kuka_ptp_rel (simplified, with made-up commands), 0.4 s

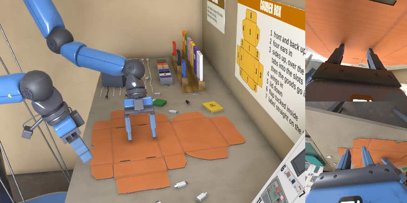R joints 20 -16 116 12 -82 -49, 404 -283 82, 38 9 -92, -47 88 -11, 35. L joints -22 19 62 29 -64 -64, 530 -77 20, 12 -53 -84, 98 21 0, 69. Torso joints 719. Base. Camera 681 -1030 557, -10 91 -40, 99 8 -6

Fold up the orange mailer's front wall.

R: PTP_REL {A1 -1.17, A2 5.86, A3 -13.18, A4 -0.67, A5 6.12, A6 14.97}
L: GRIP(70.0)
